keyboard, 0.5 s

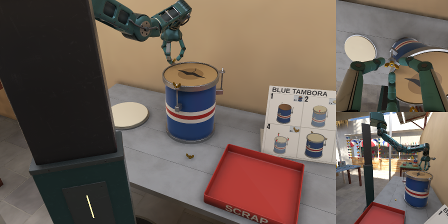R 0 501 1216, 0 100 0, 67 0 -75, 38, tips 0 -27 153, 24 14 152, -24 14 153. Base. Camera 831, -2 55 83, 100 4 0

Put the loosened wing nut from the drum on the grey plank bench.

> f3 w1 e7 x4 thumb 0 3 0 index -3 -1 -1 middle 2 -2 0
